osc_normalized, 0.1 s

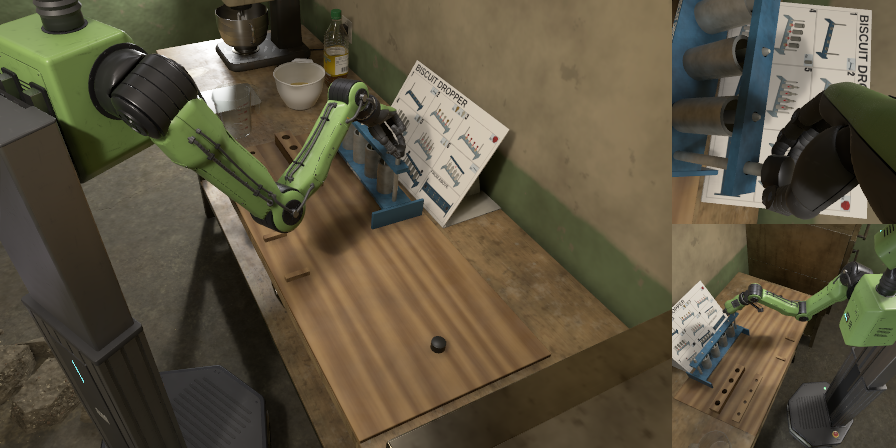R 600 -313 226, 16 -60 -79, 91 40 -12, 27, tips 16 26 125, 24 69 125, 7 68 125, -10 40 65. Base. Camera -378 -855 969, 60 45 -66, 60 -80 0

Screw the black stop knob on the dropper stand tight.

[0.000, 0.000, 0.000, 0.101, 0.014, -0.131, 0.77, 0.000, 0.008, -0.005, -0.001, -0.007, -0.003, 0.000, 0.000, 0.000, 0.000, 0.000, 0.000, 0.000, 0.000, 0.000]
